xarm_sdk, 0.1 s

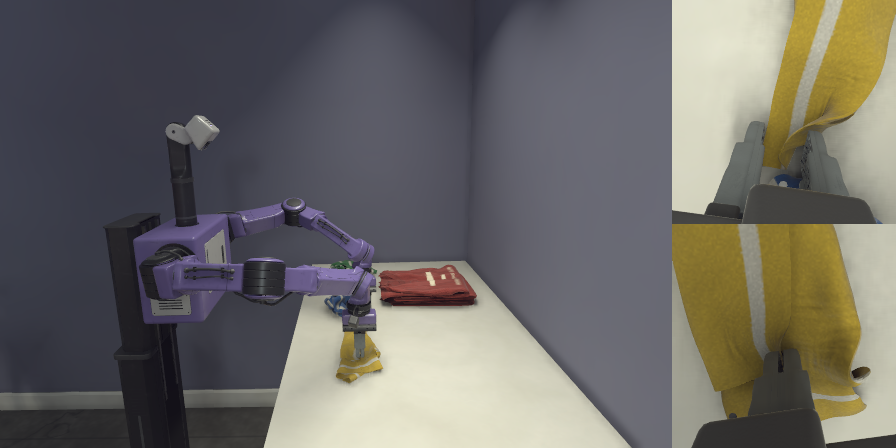R 554 -112 828, 0 0 -100, 100 -1 0, 2. L 573 135 839, 0 -22 -97, -100 1 0, 30. Base. Camera 528 -1280 1456, -2 98 -21, 100 2 -3
right.set_servo_cartesian([554.5, -111.9, 828.2, 179.9, 0.2, 89.6])
right.set_gripper_position(16)
left.set_servo_cartesian([572.9, 134.5, 839.1, -179.8, -12.9, -90.4])
left.set_gripper_position(273)
base.move(0.0, 0.0, 0.0)

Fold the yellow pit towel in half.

right.set_servo_cartesian([554.5, -112.1, 828.0, 179.9, 0.1, 89.6])
right.set_gripper_position(0)
left.set_servo_cartesian([577.7, 140.8, 859.8, -179.9, -5.7, -90.3])
left.set_gripper_position(300)
base.move(0.1, 0.0, 0.0)
